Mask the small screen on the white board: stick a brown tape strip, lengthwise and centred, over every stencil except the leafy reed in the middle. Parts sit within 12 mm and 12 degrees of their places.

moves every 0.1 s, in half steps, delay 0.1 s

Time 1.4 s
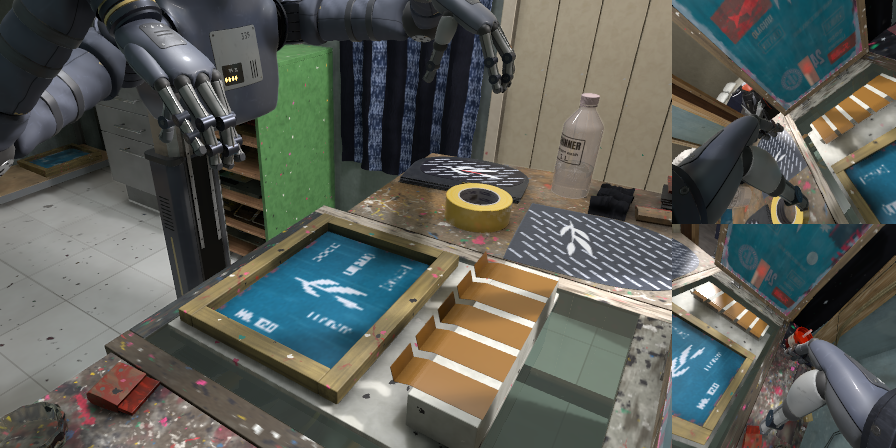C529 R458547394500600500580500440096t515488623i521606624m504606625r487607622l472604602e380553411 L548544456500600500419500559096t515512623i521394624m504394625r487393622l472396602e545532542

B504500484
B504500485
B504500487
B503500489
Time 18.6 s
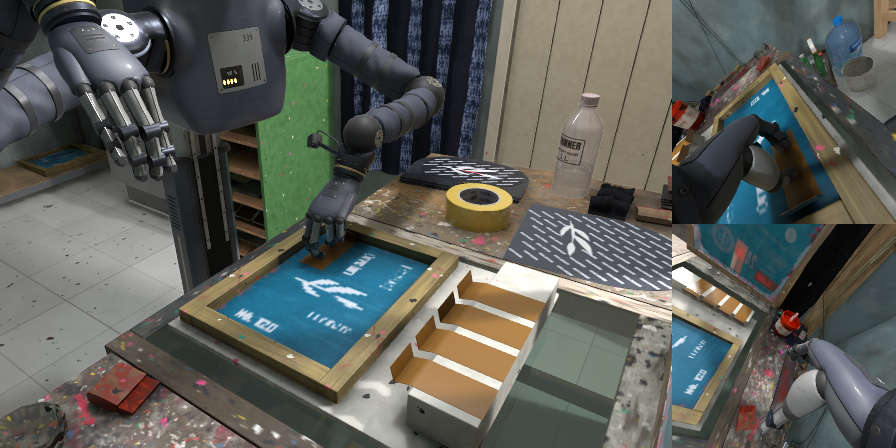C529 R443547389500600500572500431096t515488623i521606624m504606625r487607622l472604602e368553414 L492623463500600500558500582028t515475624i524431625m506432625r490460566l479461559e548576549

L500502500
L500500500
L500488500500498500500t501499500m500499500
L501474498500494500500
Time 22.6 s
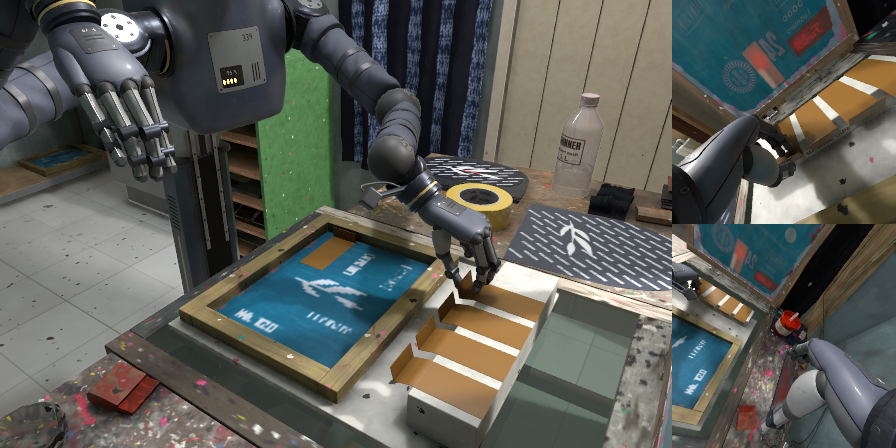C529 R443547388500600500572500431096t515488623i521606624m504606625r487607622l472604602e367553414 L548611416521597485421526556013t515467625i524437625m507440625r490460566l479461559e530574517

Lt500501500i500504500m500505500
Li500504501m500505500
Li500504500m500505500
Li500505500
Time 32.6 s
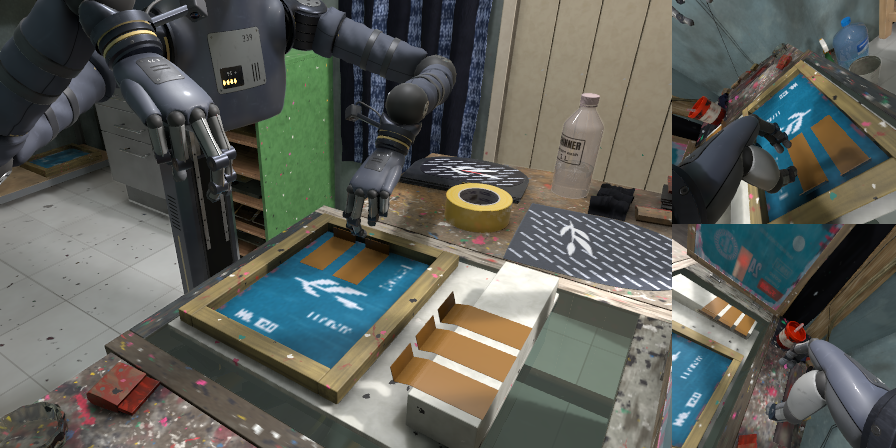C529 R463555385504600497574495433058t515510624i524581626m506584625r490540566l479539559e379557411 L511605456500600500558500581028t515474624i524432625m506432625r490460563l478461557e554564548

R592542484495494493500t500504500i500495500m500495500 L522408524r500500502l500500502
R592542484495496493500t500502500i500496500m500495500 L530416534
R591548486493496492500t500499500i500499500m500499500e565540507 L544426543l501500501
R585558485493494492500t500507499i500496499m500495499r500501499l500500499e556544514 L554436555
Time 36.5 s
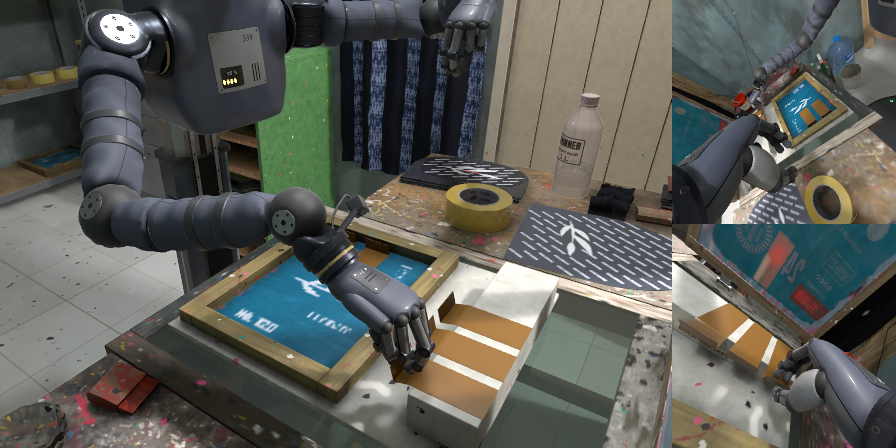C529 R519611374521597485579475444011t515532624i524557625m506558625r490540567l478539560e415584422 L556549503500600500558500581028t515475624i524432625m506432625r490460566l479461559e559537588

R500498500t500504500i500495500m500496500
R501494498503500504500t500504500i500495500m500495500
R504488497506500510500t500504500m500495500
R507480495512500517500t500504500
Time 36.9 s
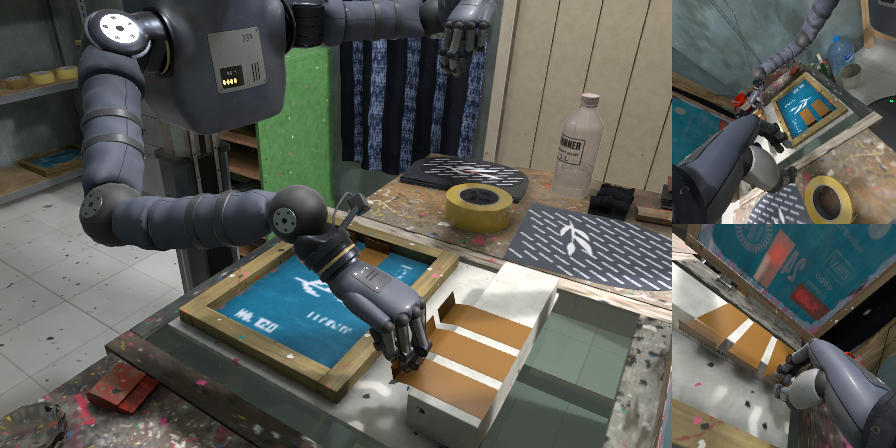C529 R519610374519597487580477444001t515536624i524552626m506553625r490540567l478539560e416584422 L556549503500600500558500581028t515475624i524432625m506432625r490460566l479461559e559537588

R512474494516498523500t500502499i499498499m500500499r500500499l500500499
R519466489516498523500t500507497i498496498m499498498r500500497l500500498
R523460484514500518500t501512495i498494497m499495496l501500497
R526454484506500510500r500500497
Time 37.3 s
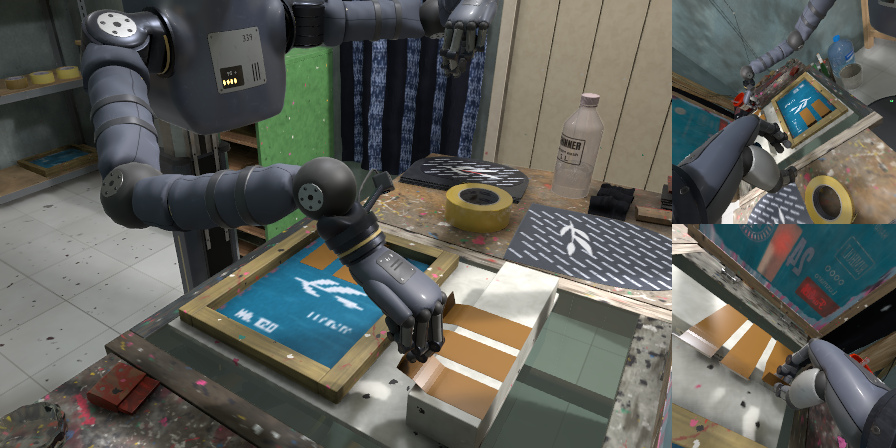C529 R522604372503600498582496443000t515538624i523551625m506551624r490540565l478539559e427575419 L556549502500600500558500581028t515475624i524432625m506432625r490460566l479461559e559537588

R526448484t501510497i498492497m500494497r500500497l501501497
R520438487500500500500r500500497
R513430491r500500497l500500498
R506440496r500500497l500500498
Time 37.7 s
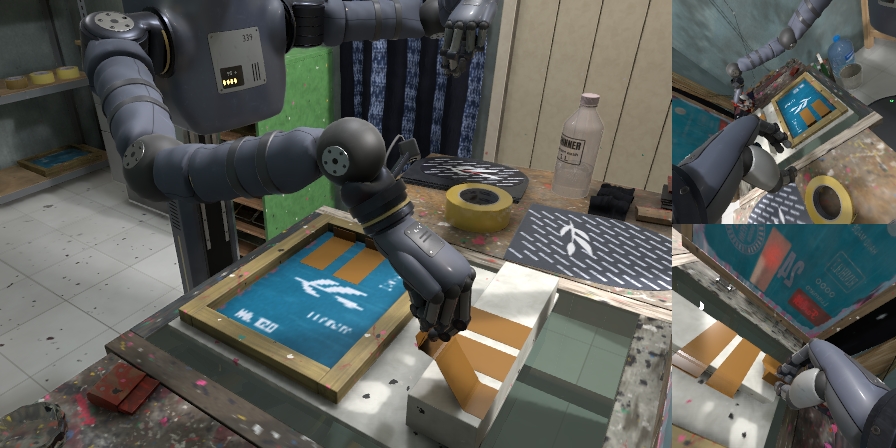C529 R526592369500600500582500443000t515539623i523551625m506551625r490540561l479540555e437564418 L556549502500600500558500581028t515475624i524432625m506432625r490460566l479461559e559537588

R502458501m499494497l500500498
R500478500t501510496r500501497l500501498
Rl500501498
Rl500501498
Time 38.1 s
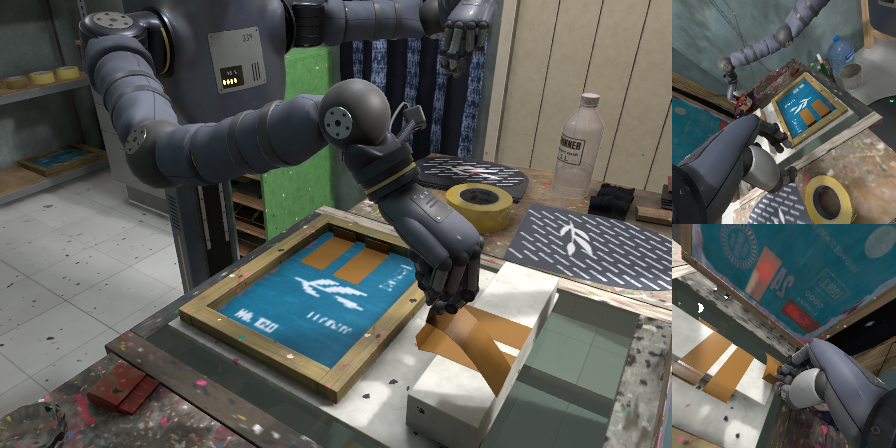C529 R527584369501600500582500443000t515539623i523550625m506551624r490541558l479540553e439559418 L556549503500600500558500581028t515475624i524432625m506432625r490460566l479461559e559537588

Rr499501498
hold
R490502506
R477504516
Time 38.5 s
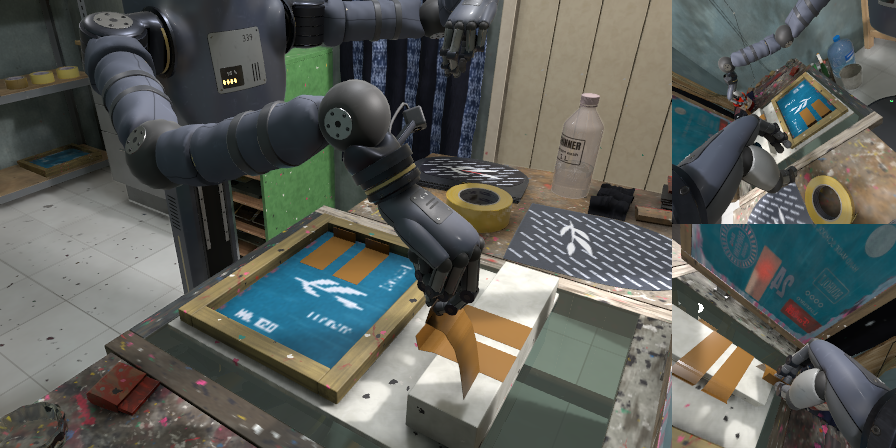C529 R527584369501600500582500443000t515539623i523550625m506551624r490542556l478541551e439559418 L556549503500600500558500581028t515475624i524432625m506432625r490460566l479461559e559537588

R459506529e449530486
R440508542
R426512551
R419512557
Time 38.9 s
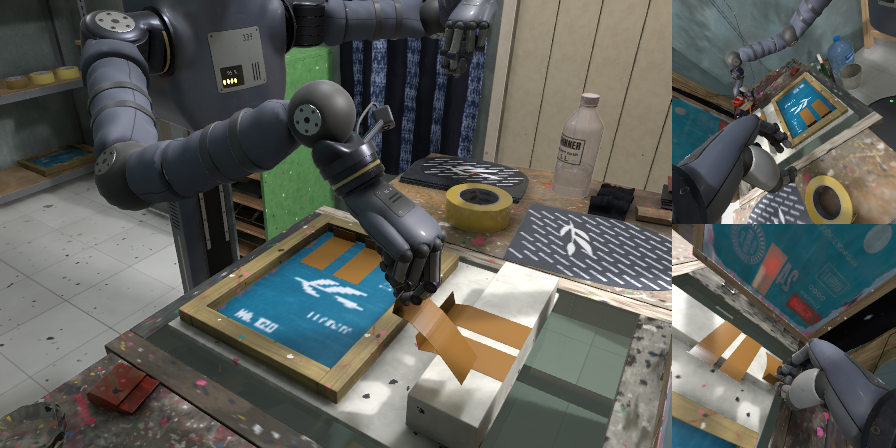C529 R516586376501600499582499443000t515539623i523550625m506551624r490542556l478541551e428566415 L556549502500600500558500581028t515475624i524432625m506432625r490460566l479461559e559537588

R418512560
R418512560t501510497r500501499l500501500
R419514558
R418514560
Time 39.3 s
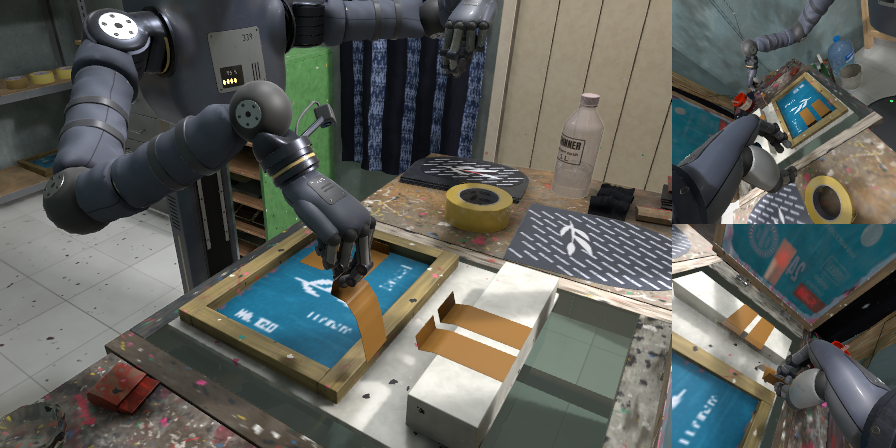C529 R498588389501600499582499443000t515539623i523550625m506551624r490542556l478542551e409575415 L556549503500600500558500581028t515475624i524432625m506432625r490460566l479461559e559537588

R418512560
R418512558
R419514558e411492510
R419514558
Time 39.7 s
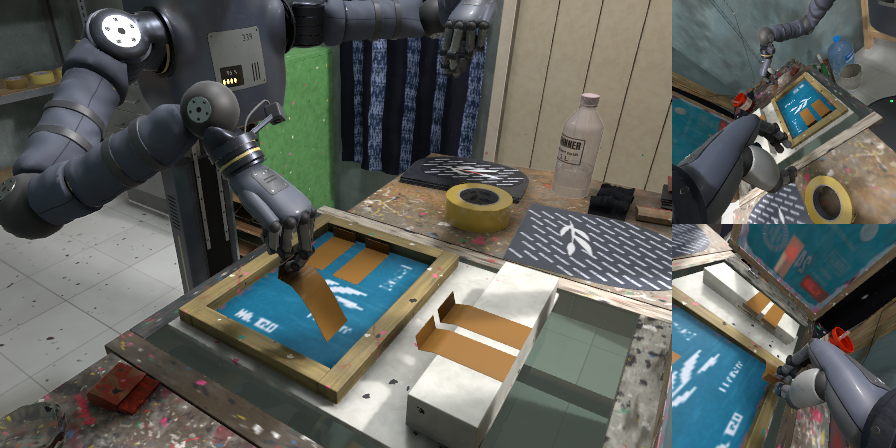C529 R480591403501600499582499443000t515539623i523550625m506551624r490543556l478542551e390578417 L556549503500600500558500581028t515475624i524432625m506432625r490460566l479461559e559537588

R426520553
R436528545
R452540535
R465550526
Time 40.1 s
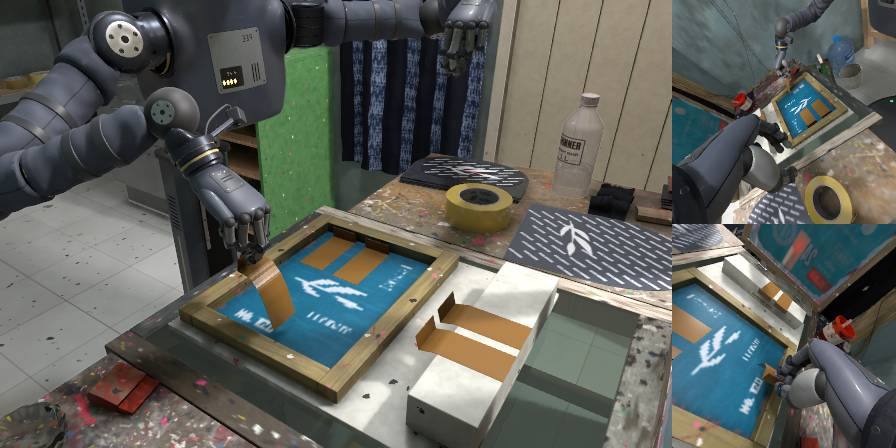C529 R465597414501600500582499443000t515539623i523550625m506551624r490543556l478542551e370574421 L555549503500600500558500581028t515475624i524432625m506432625r490460566l479461559e559538588

R473550518
R478542514
R484530510
R490518506
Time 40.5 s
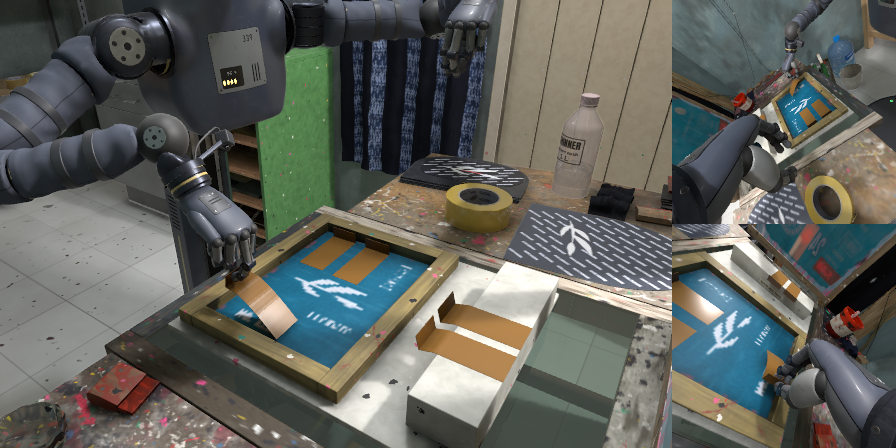C529 R459607418501600500582500443000t515539623i523550625m506551624r490543556l478542551e360572425 L556549502500600500558500581028t515475624i524432625m506432625r490460566l479461559e559538588

R496508505
hold
hold
hold
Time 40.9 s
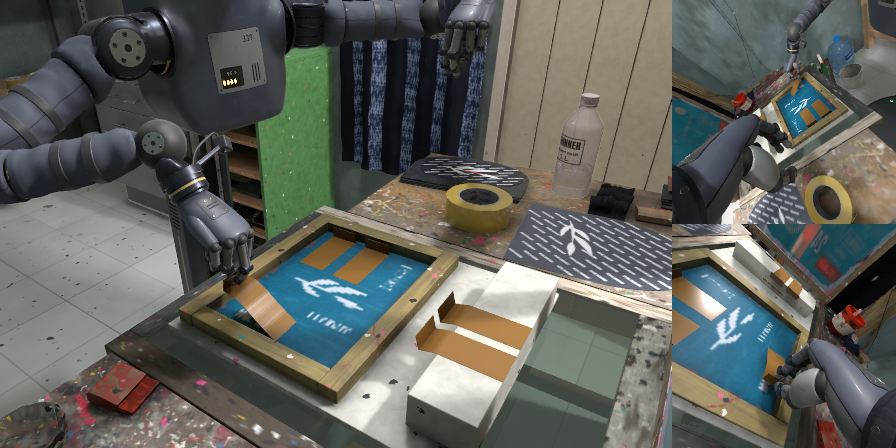C529 R459609419501600500582500443000t515539623i523550625m506551624r490543556l478542551e358571426 L556549503500600500558500581028t515475624i524432625m506432625r490460566l479461559e559538588

R497504501499502502500
R494510504499504502500
R492520507500504500500
R489528510500504500500
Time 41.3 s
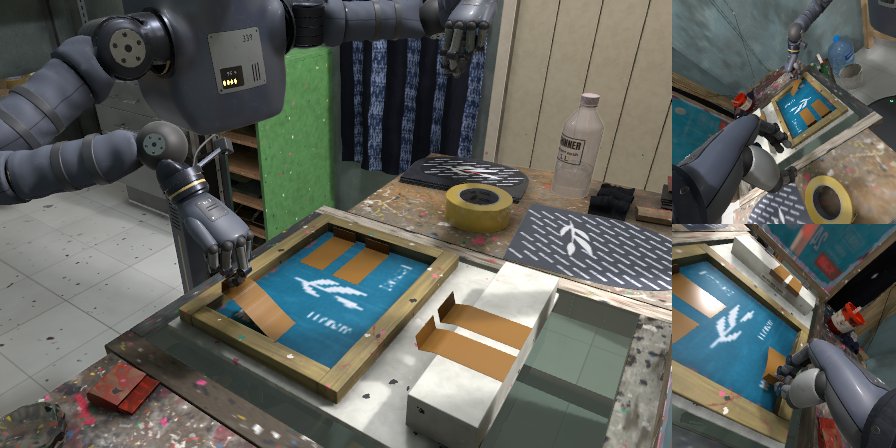C529 R458610419500600500581500442000t515539623i523550625m506551624r490543556l478542551e358572427 L556549503500600500558500581028t515475624i524432625m506432625r490460566l479461559e559538588

R487532509
R488530506
R494522504
R496514503
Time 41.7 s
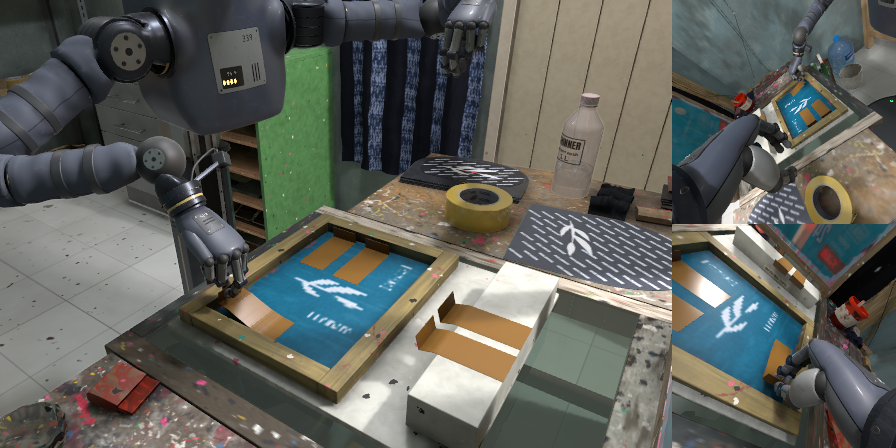C529 R455617421500600500580500440000t515539623i523550625m506551624r490543556l478542551e355572429 L556549503500600500558500581028t515475624i524432625m506432625r490460566l479461559e559538588

hold
hold
R500500500
hold
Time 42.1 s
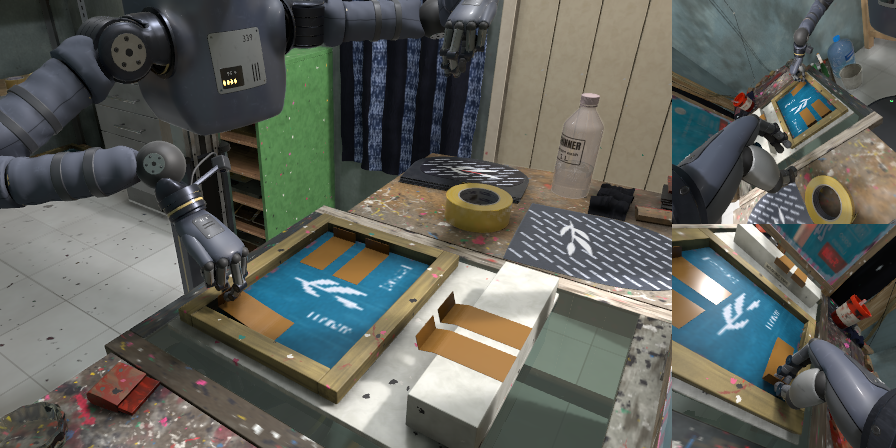C529 R455618421500600500580500440000t515539623i523550625m506551624r490543556l478542551e354572430 L556549503500600500558500581028t515475624i524432625m506432625r490460566l479461559e559538588

Rt501508498i499495498m500496498
R500496500t500503499i500498499m500499499
R500492500t500499500i500501500m500501500
R500488500t500498500i500502500m500502500
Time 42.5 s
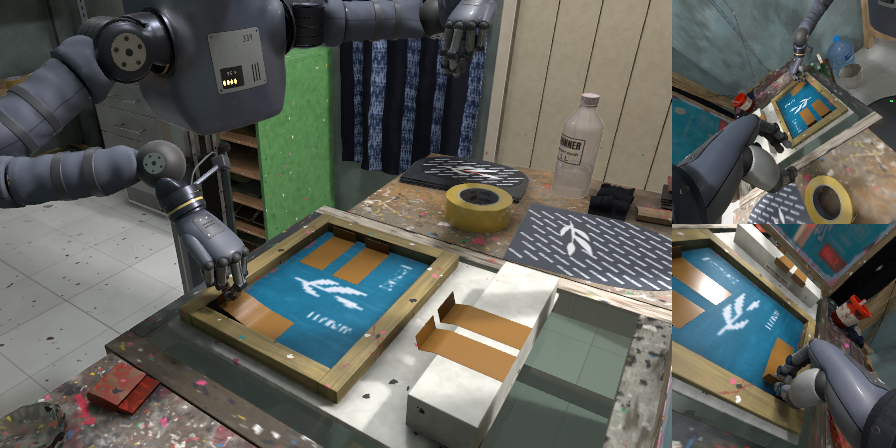C529 R455617421500600500580500440000t515538624i523551625m506552625r490543556l478542551e355572430 L556549503500600500558500581028t515475624i524432625m506432625r490460566l479461559e559538588

R500484500t500497500i500503500m500503500
R501480498t500496500i500504500m500504500
R506478496t500487500i501516499m500514500r500500503l501498503
R520484487t500490500i501518499r500499503l500499503
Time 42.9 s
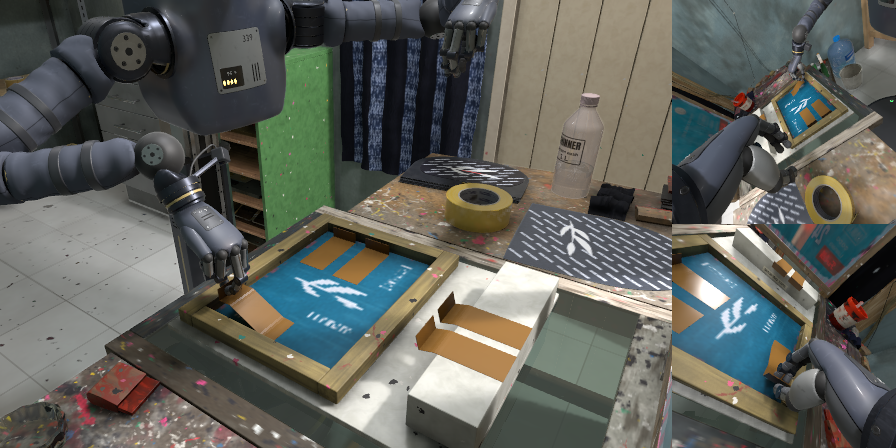C529 R455614421500600500580500440006t515535624i524555625m506556625r490543556l478542551e355571429 L556549503500600500558500581028t515475624i524432625m506432625r490460566l479461559e559538588

R534492476t500493501i500513500m500511501r500498507l500499504
R543504470i499504501r500499503l500499502
R545516471r500500502l501498504
R533538478i500498500r500500502l501499504
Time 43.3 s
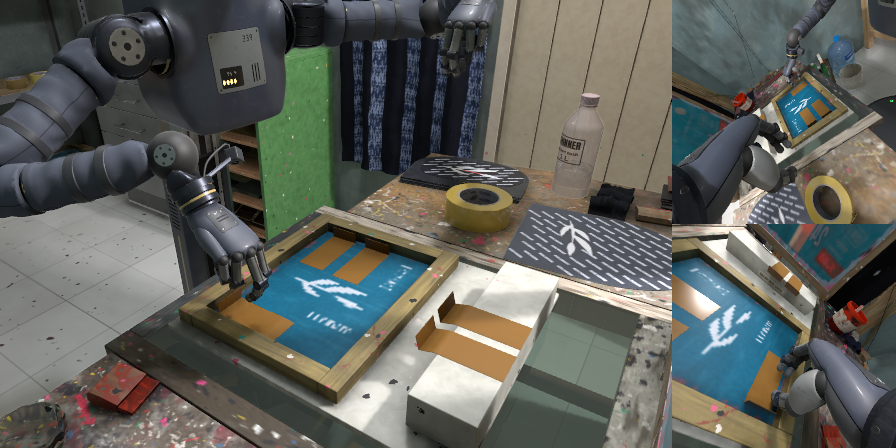C529 R463613415500600500580500440028t515526625i524570625m506568625r490541561l478540555e362577427 L556549502500600500558500581028t515475624i524432625m506432625r490460566l479461559e559538588

R518552486l501499504
R506546496r500500502
R500530500r500500502
R500514500r500500502
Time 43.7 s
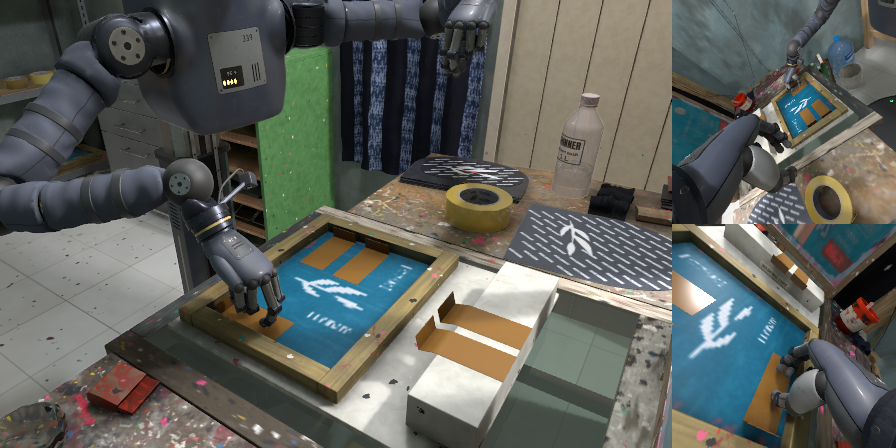C529 R467623413500600500580500440028t515526625i524568625m506568626r490541564l479539559e367583428 L556549503500600500558500581028t515475624i524432625m506432625r490460566l479461559e559538588

hold
Rt501500500
Rr500499501
hold
R498494499
R500480500500498500500
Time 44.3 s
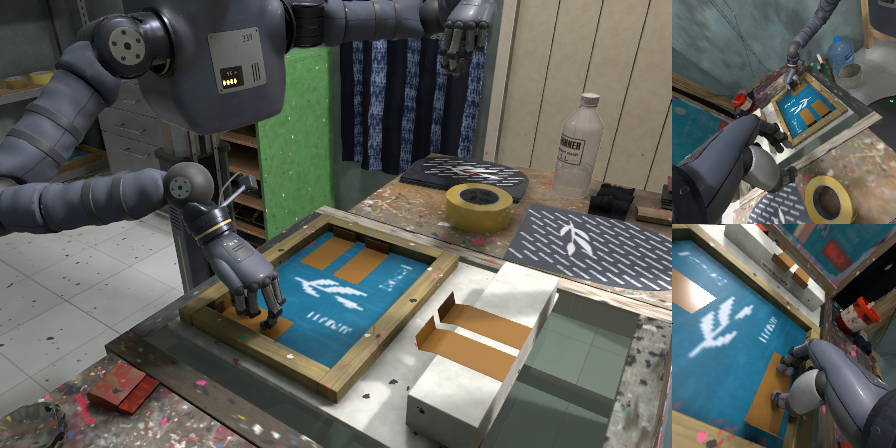C529 R467623413500600500580500440028t514525625i524568625m506568626r490540566l479539560e367584429 L556549503500600500558500581028t515475624i524432625m506432625r490460566l479461559e559538588

R512462494499496497500
R527452491
R551456482496498494500
R570466474495500493500
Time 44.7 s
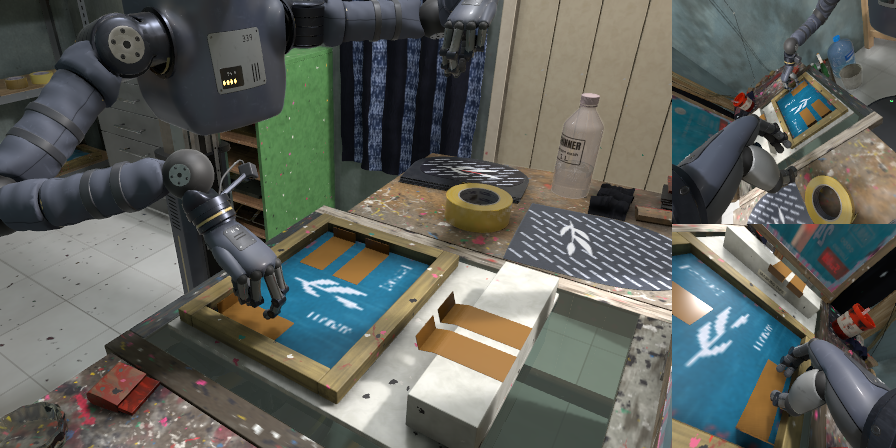C529 R470616412501600499581499442028t515526625i524568625m506568626r490540566l479539560e370583427 L555549503500600500558500581028t515475624i524432625m506432625r490460566l479461559e559538588

R582474468495500493500
R587478467494500490500
R588480465492502489500
R588478465492502489500
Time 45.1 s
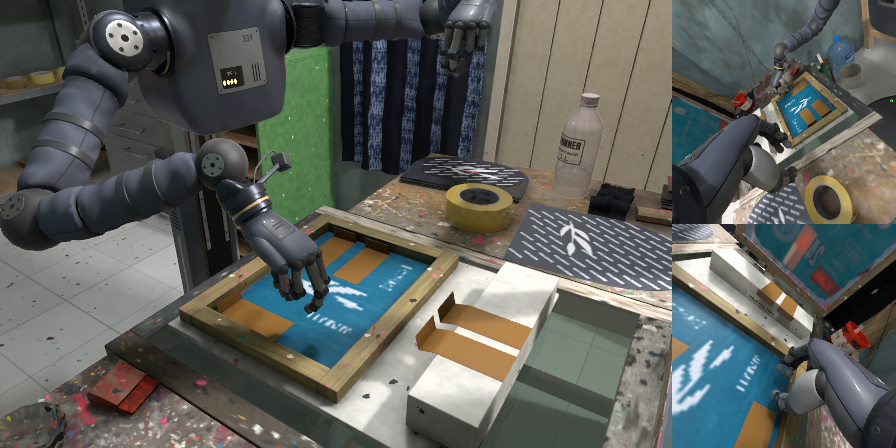C529 R487610405507600495581492442028t515526625i524568625m506568626r490540566l479539560e387587424 L556549502500600500558500581028t515475624i524432625m506432625r490460566l479461559e559538588

R587478467492502489500
R587480467492502489500
R586484468494500490500
R582488468494500490500
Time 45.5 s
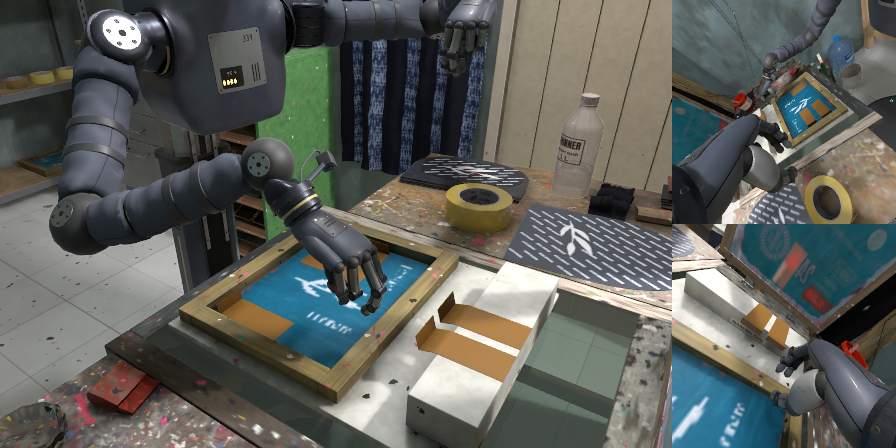C529 R507605397514598490579483442028t515526625i524568625m506568626r490540566l479539560e405589423 L556549503500600500558500581028t515475624i524432625m506432625r490460566l479461559e559538588

R572498470494500490500
R560508476495498493500
R541510484495496496500
R523508489497498496500
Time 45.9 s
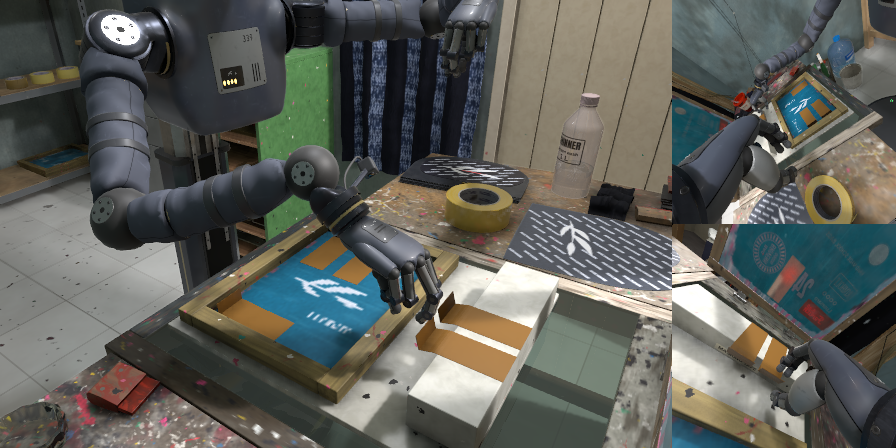C529 R524604390519597486579476443028t515526625i524568625m506568626r490540566l479539560e419587425 L556549503500600500558500581028t515475624i524432625m506432625r490460566l479461559e559538588

R509506495
hold
hold
hold
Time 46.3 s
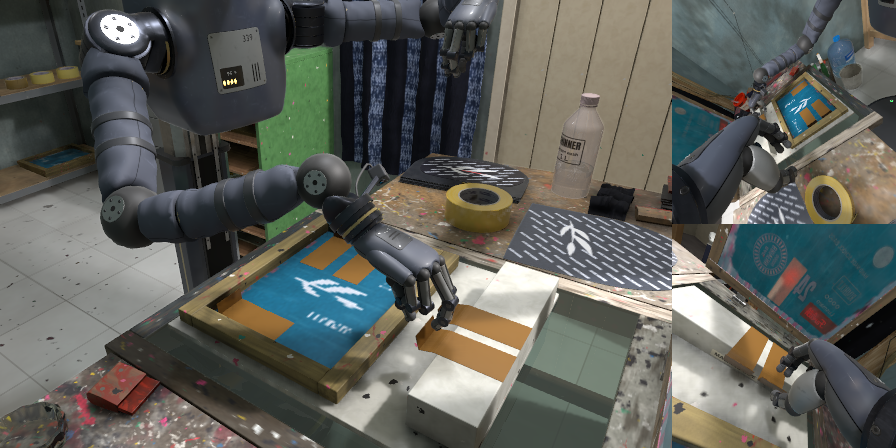C529 R527606389521597485579474444028t515526625i524568625m506568626r490540566l479539560e422587425 L556549503500600500558500581028t515475624i524432625m506432625r490460566l479461559e559538588

R504514495t500505500i500497500m500495500e498496499
R507526495t500506500i500496500m500494500
R507524495
R506516496t500505500i500496501m500494500
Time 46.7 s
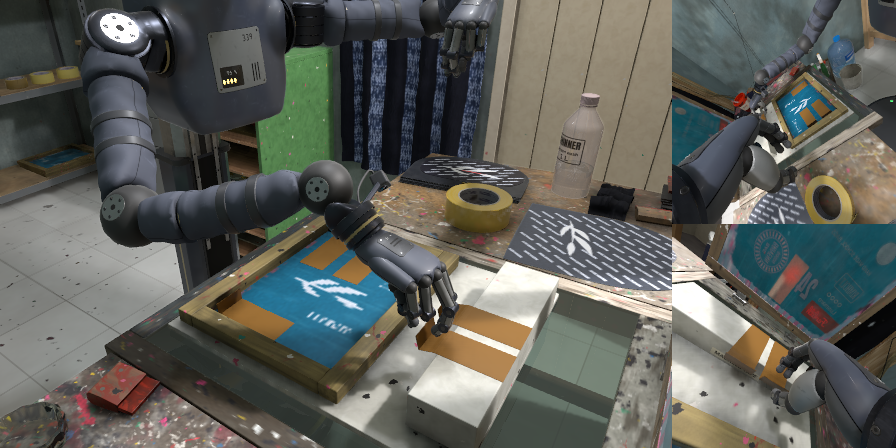C529 R528608388521597485579474444021t515529625i524566625m506565626r490540566l479539560e422586425 L556549503500600500558500581028t515475624i524432625m506432625r490460566l479461559e559537588

R503508499t500505500i500496500m500494500
R500502500t500505500i500495500m500494500
Rt500505500i500493500m500494500
Rt500501500m500494500
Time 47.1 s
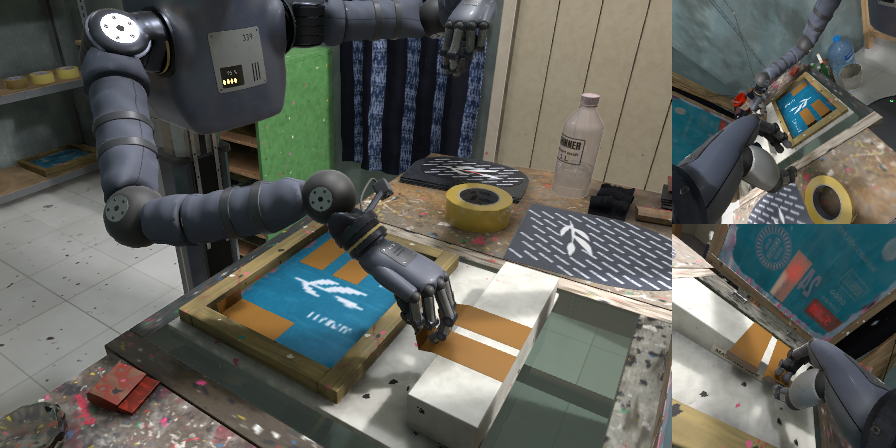C529 R529611388521597485579474444010t515534625i524561625m506558626r490540566l479539560e422587426 L556549503500600500558500581028t515475624i524432625m506432625r490460566l479461559e559537588

Ri500494500m500494500
Ri500493499
Rt500507498i499497498m500499498
Rt500512496i499497498m500498497r500501498l500501498
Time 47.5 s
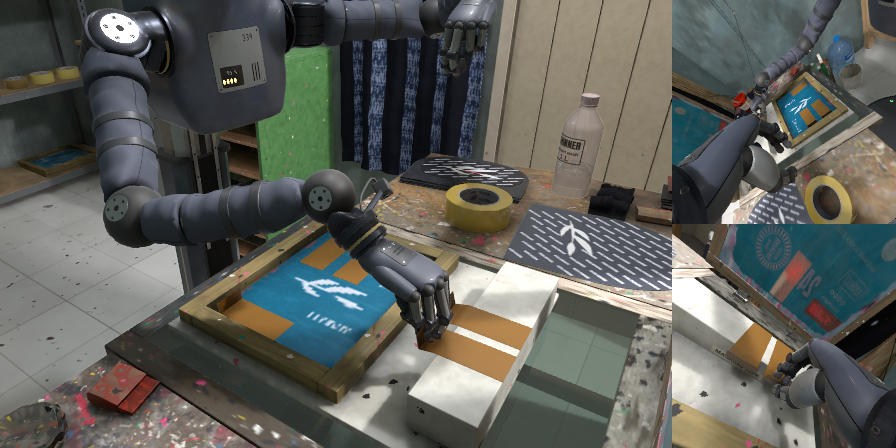C529 R529611388521597485579474444003t515535625i524554626m506551626r490540566l479539560e422587426 L556549503500600500558500581028t515475624i524432625m506432625r490460566l479461559e559537588

R501494498503500504500t501516495i499497498m499496497r500500497l501500497
R504488497506500510500i499497499
R510482494514500518500i499496498m499494497r500500497l501501497
R513476491517498524500i499495498r500500497l501500497
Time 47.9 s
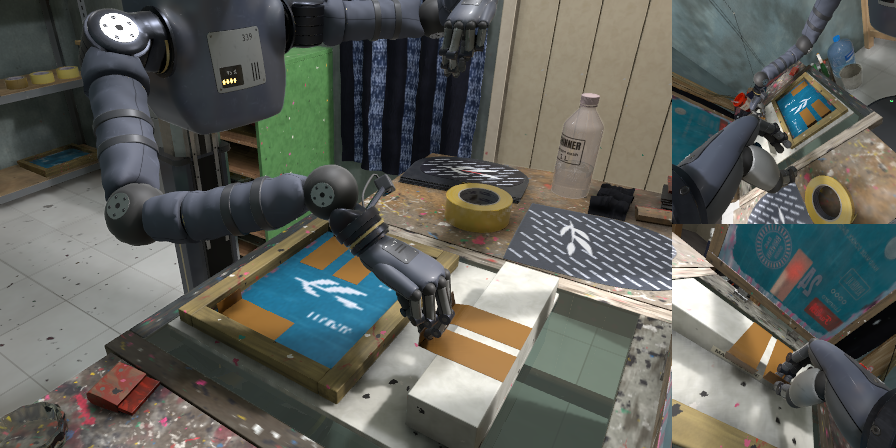C529 R529609388518598487580478444000t516540624i523552624m506552625r490540564l479539557e424585425 L555549503500600500558500581028t515475624i524432625m506432625r490460566l479461559e559537588

R517468488516498523500t501511496m500493496
R523462484511500519500r500500497l500500498
R528456483506500510500l500500498
R528448483503500504500
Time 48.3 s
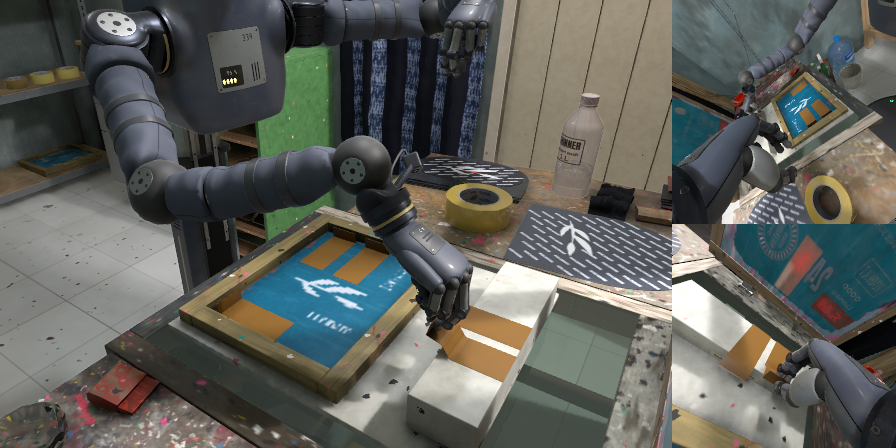C529 R532603386501600499582498443000t516540624i524552624m506551624r490540560l479539554e437574423 L556549503500600500558500581028t515475624i524432625m506432625r490460566l479461559e559537588

R520438485i498494498r500501498l500501498
R511430490
R504440495
R503458499r500501499l500501499
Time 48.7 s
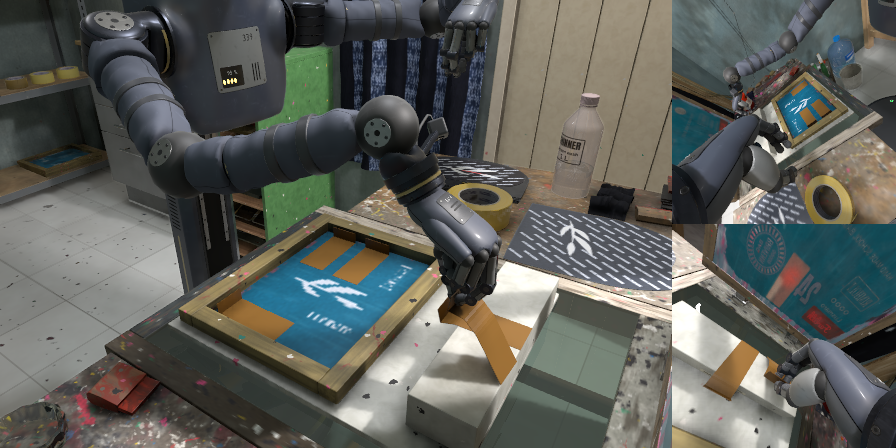C529 R536590382500600500582500443000t516540624i523552625m506551624r490541558l479540552e444564423 L556549503500600500558500581028t515475624i524432625m506432625r490460566l479461559e559537588

R500478500
R500494500
Rr499501499
hold
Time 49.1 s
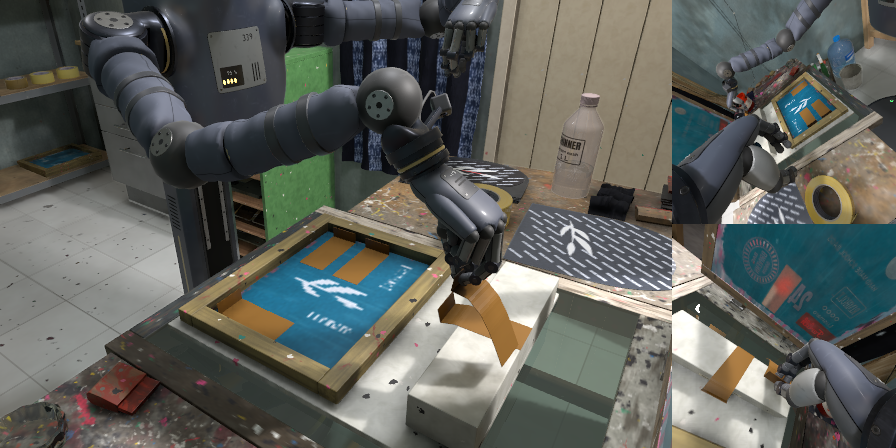C529 R537584382500600500582500443000t516540624i523552625m506551624r490541557l478541551e446561422 L556549503500600500558500581028t515475624i524432625m506432625r490460566l479461559e559537588

R497500501
R490502506
R478504514
R460510527
